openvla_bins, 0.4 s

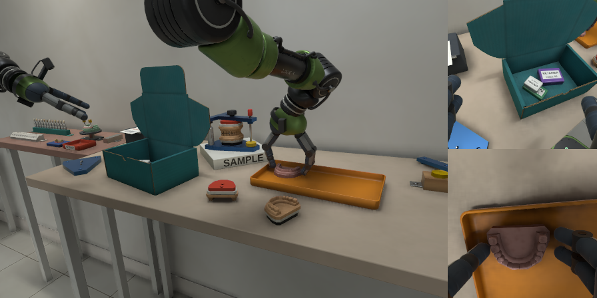R 167 42 733, 10 94 34, 84 10 -53, 70, tips 0 -44 145, 12 42 147, -12 43 147. L -371 -97 743, 78 41 48, 42 24 -88, 126, tips 0 75 145, 12 -74 147, -12 -74 147. Base. Camera 287, -6 -96 -29

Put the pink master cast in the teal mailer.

126 128 129 128 128 128 142 128 128 128 128 128 128 128 128 128 128 128 128 128 128 128 255 128 128 128 128 128 128 128 128 128 128 128 128
